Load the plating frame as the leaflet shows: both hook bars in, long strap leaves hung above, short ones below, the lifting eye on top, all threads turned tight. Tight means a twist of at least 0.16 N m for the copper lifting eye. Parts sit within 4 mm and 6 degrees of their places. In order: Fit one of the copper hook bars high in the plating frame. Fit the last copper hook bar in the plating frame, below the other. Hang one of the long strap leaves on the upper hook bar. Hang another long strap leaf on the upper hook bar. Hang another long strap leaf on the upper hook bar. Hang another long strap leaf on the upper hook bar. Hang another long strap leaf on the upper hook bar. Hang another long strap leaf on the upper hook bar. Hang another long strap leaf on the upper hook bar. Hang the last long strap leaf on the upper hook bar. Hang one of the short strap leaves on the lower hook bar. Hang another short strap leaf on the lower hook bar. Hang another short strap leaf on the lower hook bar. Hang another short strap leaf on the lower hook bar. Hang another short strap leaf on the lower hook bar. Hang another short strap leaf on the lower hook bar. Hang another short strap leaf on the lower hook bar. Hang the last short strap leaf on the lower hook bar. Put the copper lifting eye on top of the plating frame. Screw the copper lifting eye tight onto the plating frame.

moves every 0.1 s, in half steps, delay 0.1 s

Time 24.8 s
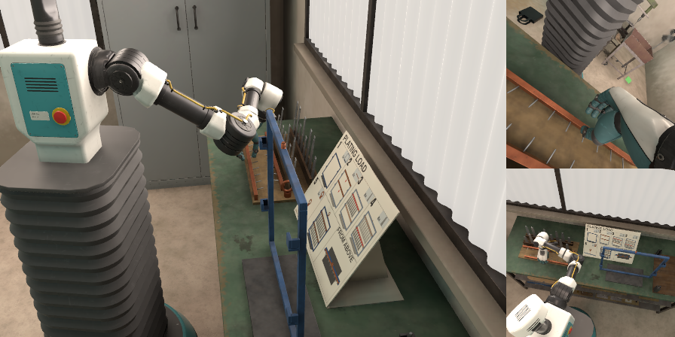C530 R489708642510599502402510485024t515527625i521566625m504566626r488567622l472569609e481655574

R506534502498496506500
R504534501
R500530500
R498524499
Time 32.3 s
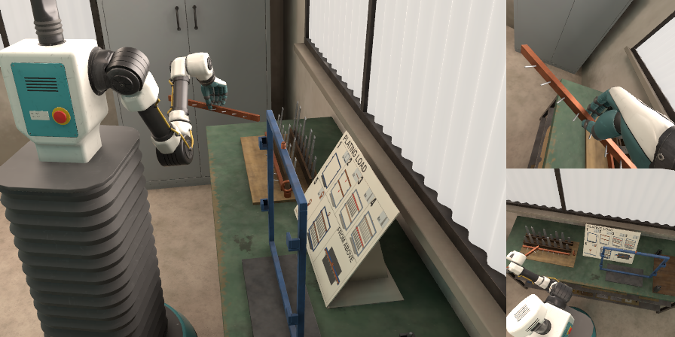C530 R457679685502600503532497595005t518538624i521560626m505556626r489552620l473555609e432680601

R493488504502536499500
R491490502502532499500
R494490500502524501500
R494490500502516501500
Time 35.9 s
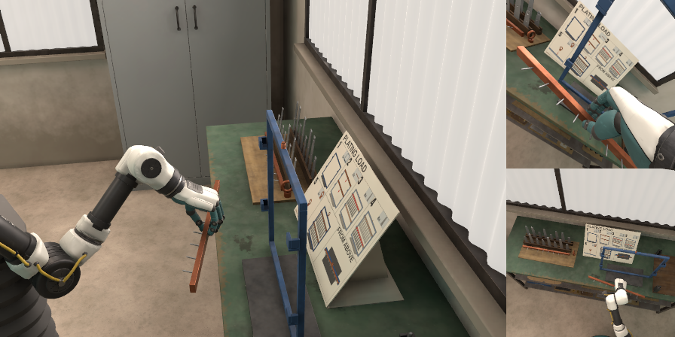C530 R466678497505600501598495517005t517538624i521560626m505556626r487552620l473555609e385680464

hold
hold
hold
hold
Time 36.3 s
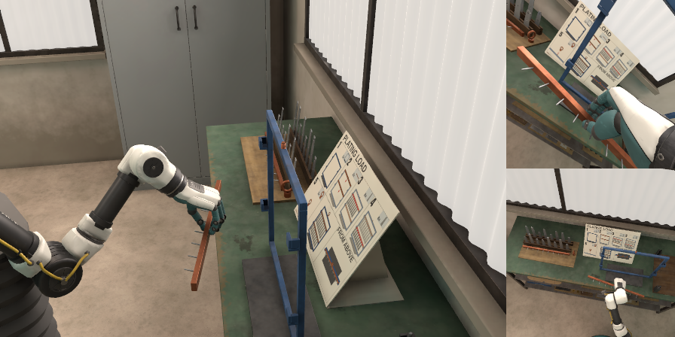C530 R467679498505600501598495517005t517538624i521560626m505556626r488552620l473555609e385680464

hold
R509490497500498500500
R522488490501496498500
R539488482501494498500
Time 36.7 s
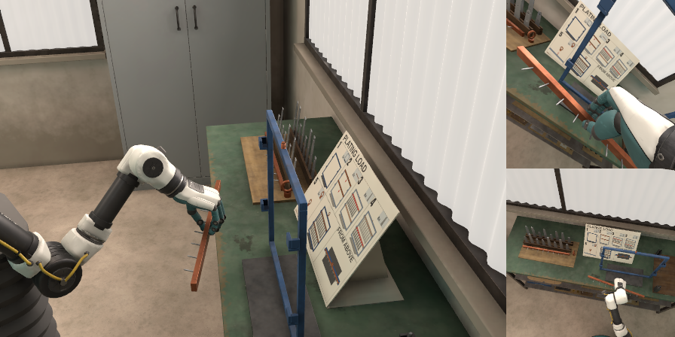C530 R467679498505600501598495517005t517538624i521559626m505556626r488552620l473555609e385680464

R551488478501492498500
R560486474499492498500
R562486473499492496500
R562486475501492496500
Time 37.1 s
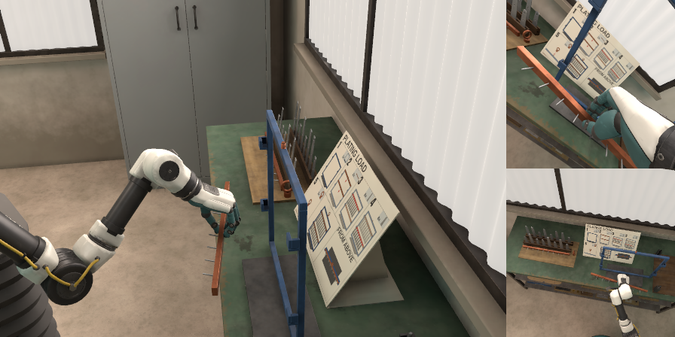C530 R475678494505600501598495522005t517538624i521559626m505556626r488552620l473555609e395678455

R562486475501490496500
R562486475501490496500
R562486473499490496500
R561488472499492496500
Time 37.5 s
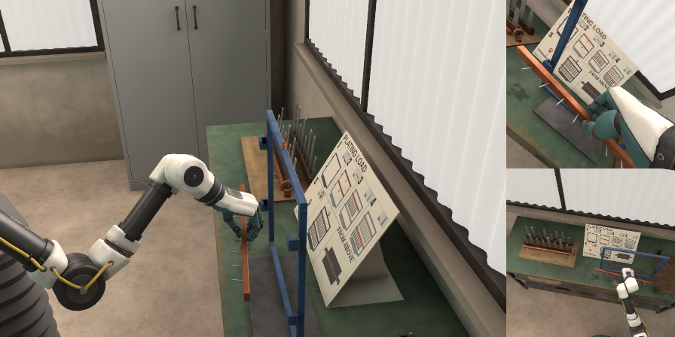C530 R490678489507600502596493528005t517538624i521559626m505556626r488552620l473555609e405673446

R558486474501492496500
R548486479501494498500
R536486484501494498500
R521488492
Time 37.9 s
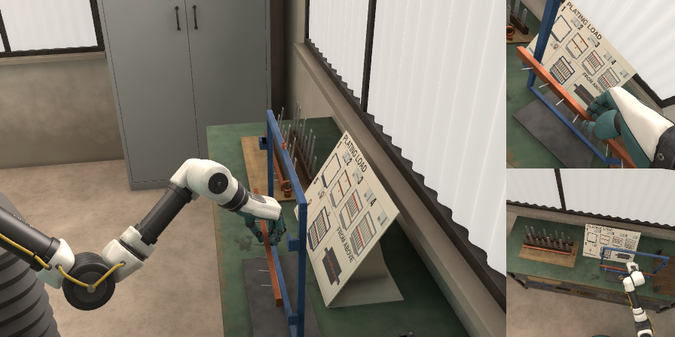C530 R502677484508600502594492534005t517537624i521559626m505556626r488552620l473555609e412668441

R509488497
hold
hold
hold
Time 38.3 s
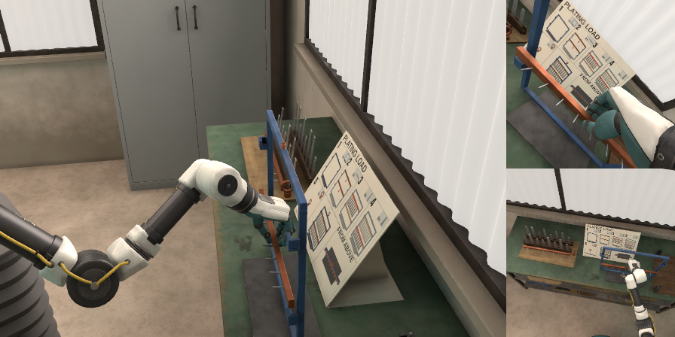C530 R506677483509600502593491535005t517537624i521559626m505556626r488552620l473555609e414666441

R496490499
hold
hold
hold
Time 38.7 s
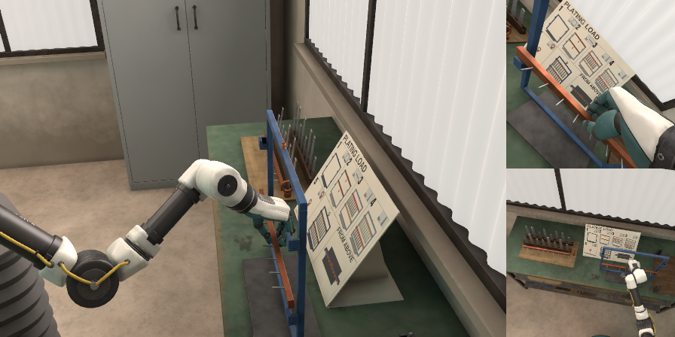C530 R506677482509600502593491535005t517537624i521559626m505556626r488552620l473555609e414666441

hold
hold
R494488500
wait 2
R496488499
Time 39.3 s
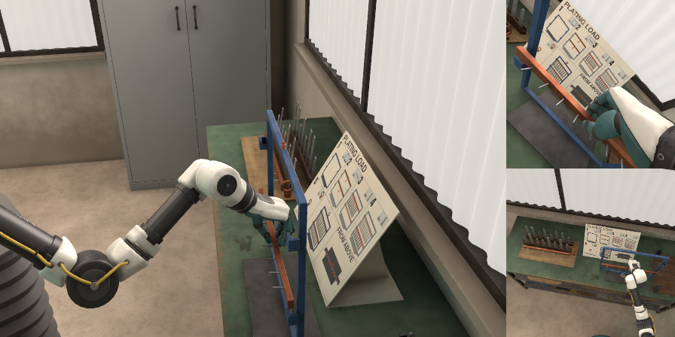C530 R505677482509600502593491535005t517537624i521559626m505556626r488552620l473555609e414666440

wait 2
R498490501
R501490502
R505490504
R505492504500502500500
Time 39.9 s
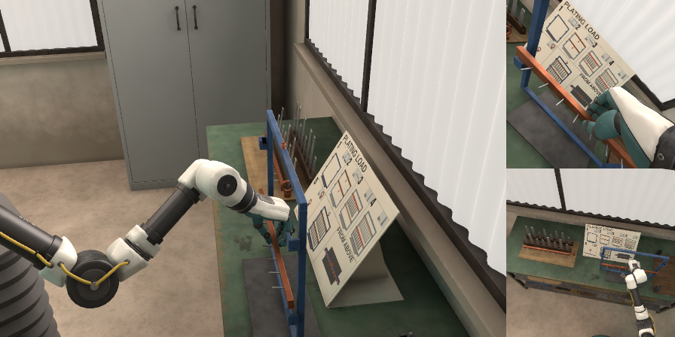C530 R506677482509600502593491535005t517537624i521559626m505556626r488552620l473555609e414666441

R504494501
hold
R498492499500500500500
R498496501
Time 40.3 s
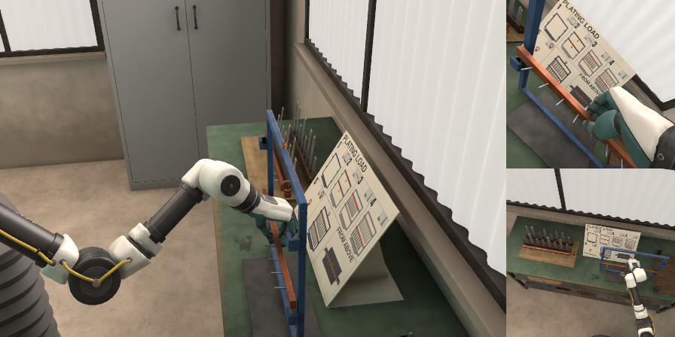C530 R507678483508600502594491534005t517537624i521559626m505556626r488552620l473555609e415665442

R498502501
R498502501
R498502499t494536481r501492495
R498502499
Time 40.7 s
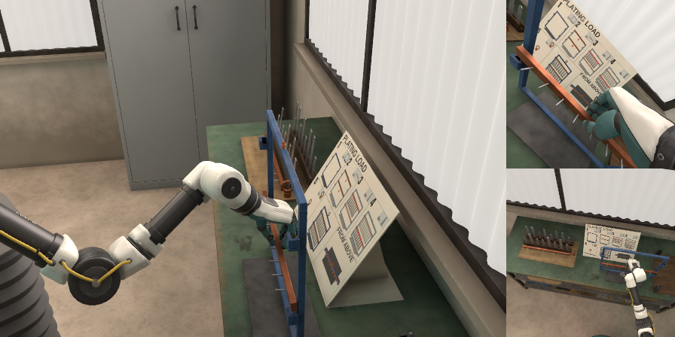C530 R507679483508600502594492534005t517537624i521559626m505556626r488552620l473555609e414666442

R498502501
R498502501
R498502501
R498502499
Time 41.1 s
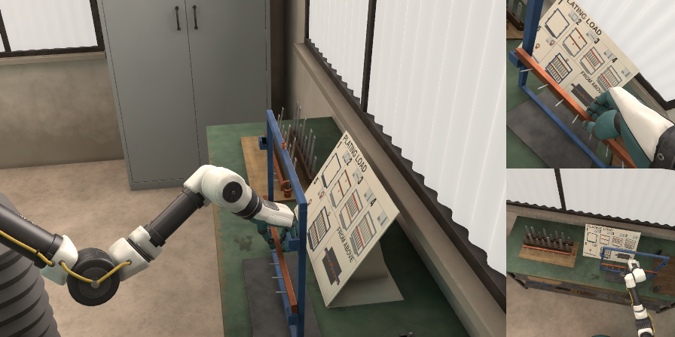C530 R508682483508600502594492534005t517537624i521559626m505556625r488551619l473555609e414666442

R498502499
R498500499
R498504499
R498508499t494537479r501494497
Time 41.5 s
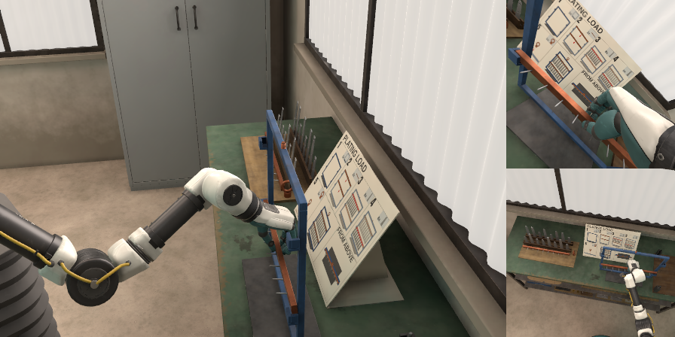C530 R508683483508600502594491534005t517537625i521558625m505555625r488551619l473555609e413666442

R498490499
hold
hold
hold
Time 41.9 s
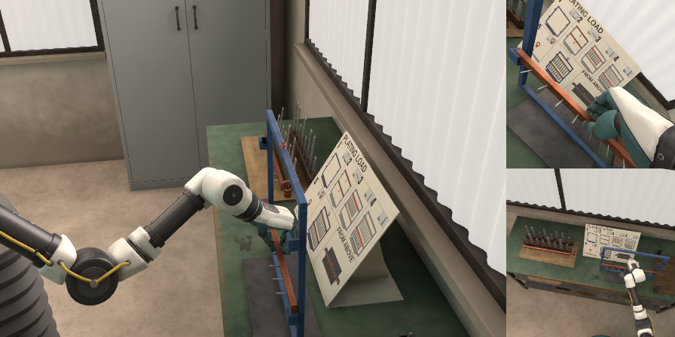C530 R508683483508600502594492534005t517537624i521558625m505556625r489552619l473555609e414666442

hold
R496482499
R498476499
R498476499
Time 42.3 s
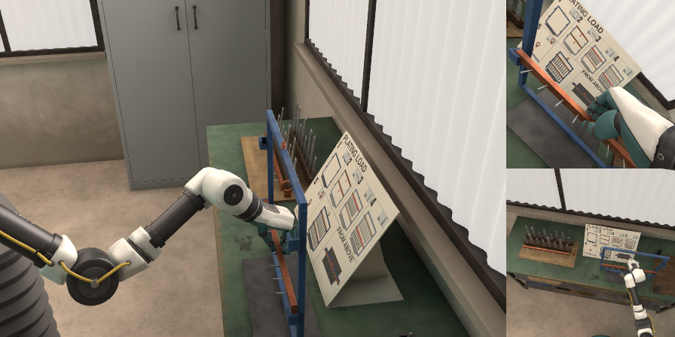C530 R508683483508600502594492534005t517537624i521559625m505556625r489552619l473555609e414666442

hold
hold
hold
hold
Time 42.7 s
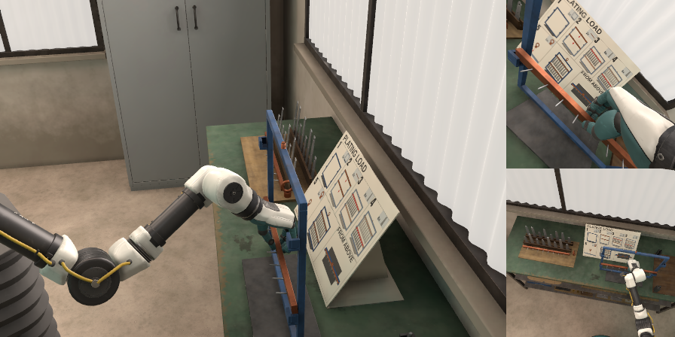C530 R508682483508600502594492534005t517537624i521559625m505556625r489552619l473555609e414666442

hold
hold
R499488502
hold
R499490502
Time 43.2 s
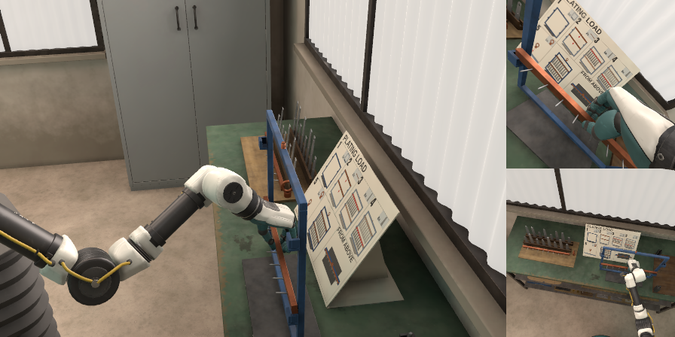C530 R508682483508600502594492534005t517536624i521558625m505556625r489552619l473555609e414666442

R498494501
R498498501t494537480m500494497r500495497
R498502501
R498502501
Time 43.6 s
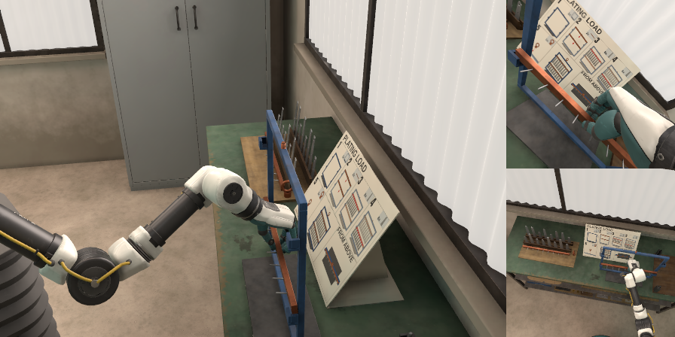C530 R508682483508600502594492534005t517536624i521558625m505555625r489552619l473555609e414666442

R498502501
R498502499
R498506499
R498490501500500500500
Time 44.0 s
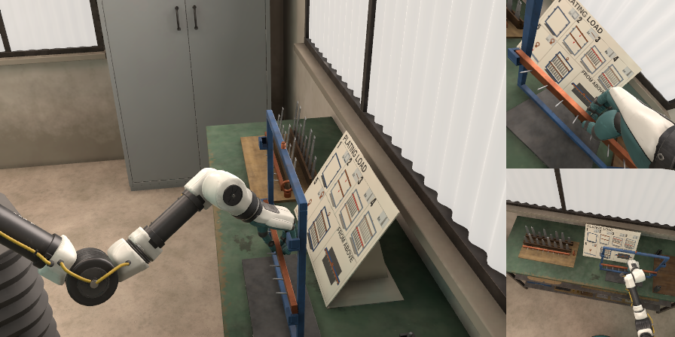C530 R508683483509600502594491534005t517536624i521558625m505555625r489552618l473555609e414666442

hold
R498490499
hold
hold
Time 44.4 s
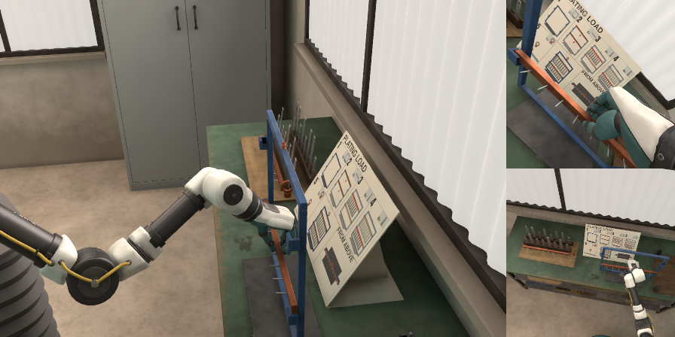C530 R508683483508600502594492534005t517536624i521558625m505556625r489552618l473555609e414666443

R498482499
R498476501
R498476501
hold
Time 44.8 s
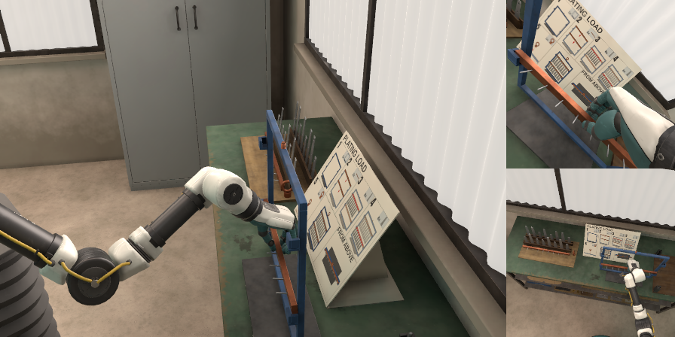C530 R508683483508600502594492534005t516536624i521558625m505556625r489552618l473555609e414666443

hold
hold
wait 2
R500488500
hold
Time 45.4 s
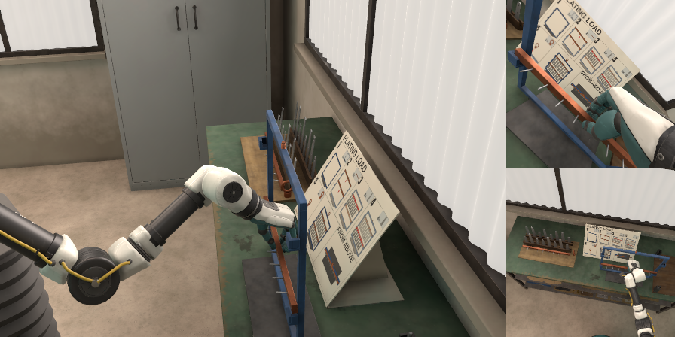C530 R508682483508600502594492534005t516536624i521558625m505556625r489552619l473555609e414666443

R498490499
R498494501
R498498501
R498502501
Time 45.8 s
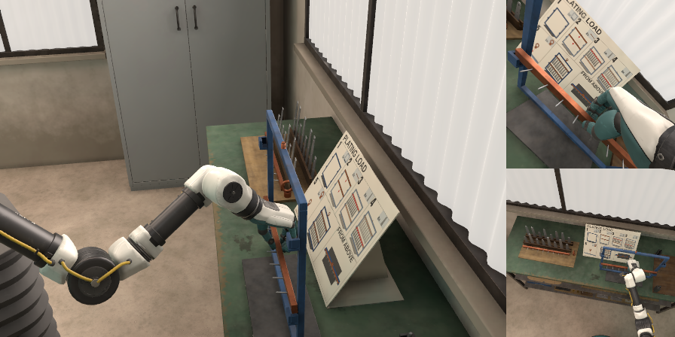C530 R508682483508600502594492534005t516536624i521558625m505556625r489552619l473555609e414666443

R498502499
R498502499
R498502499
R498502499
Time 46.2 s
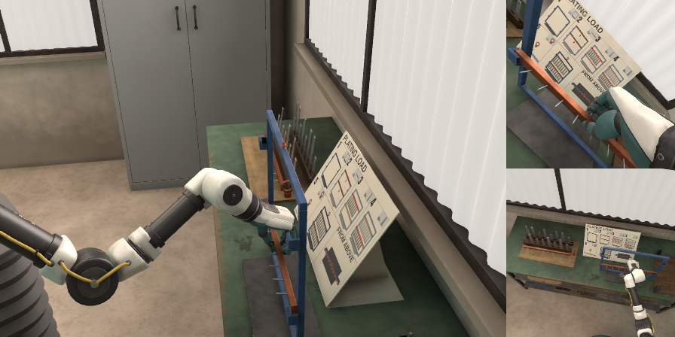C530 R508684483508600502594492534005t516536624i521558625m505556625r489552618l473555609e413667443

R498502499
R498502499
R498502499
R496504501
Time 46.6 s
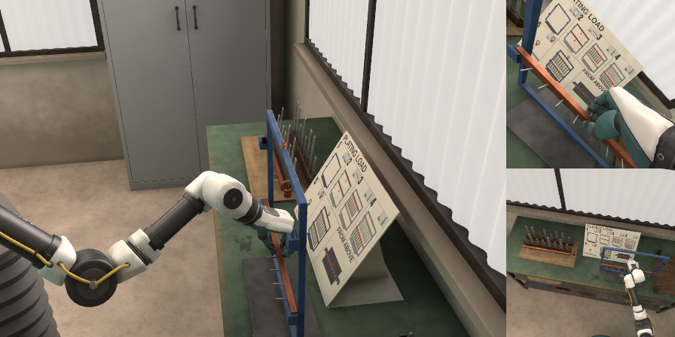C530 R508686483508600502594492534005t516536624i521558625m505556625r489552619l473555609e413667442

R498506499
R498490499500500500500
hold
hold
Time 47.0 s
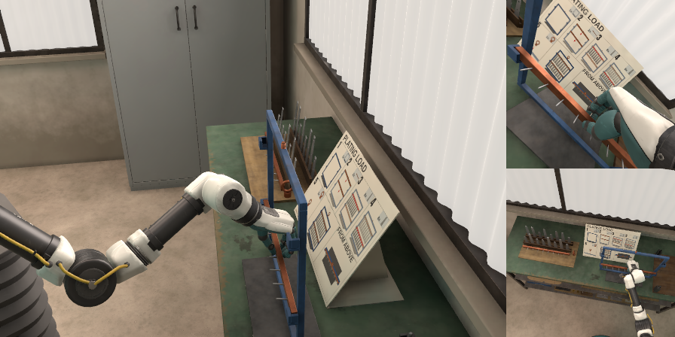C530 R508686483509600502594491534005t516537624i521559625m505556625r488552619l473555609e413667442

hold
hold
R496490501500500500500
hold
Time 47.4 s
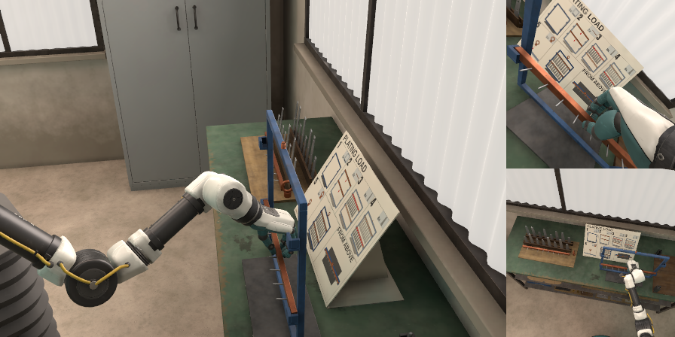C530 R508686483508600502594492533005t516537624i521558625m505556625r488552619l473555609e413667442

hold
hold
hold
R496490501500500500500
hold
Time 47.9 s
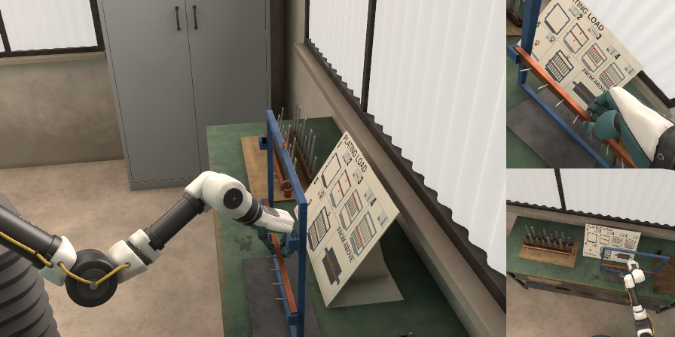C530 R508686483508600502594492533005t516537624i521559625m505556625r488552619l473555609e413667442

hold
R498496499t498528487i499481491m500495498r500497498
Rt497510497i500493498m500498500r500499499
Rt500499500i500501500m500501500r500501500l500501500
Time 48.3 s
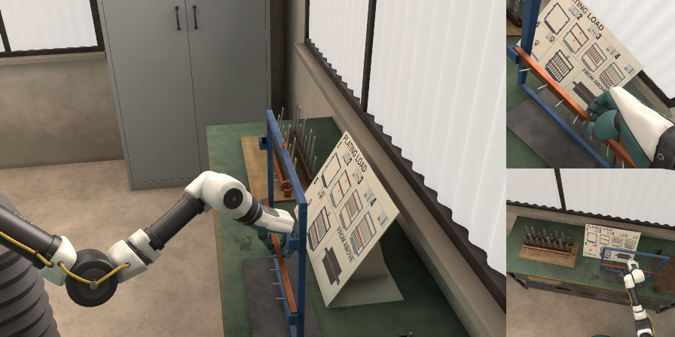C530 R508686483508600502594492533006t517536624i522559625m505556625r488553619l473555609e413667442

R496494501t499497500i499503500m500503500r500503500l500504500
R496496501t499495499i499505499m500505499r500505500l500506500
Rt499484499i500516499m500516499r500518502l500520500
Rt499485500i500514500l500516500
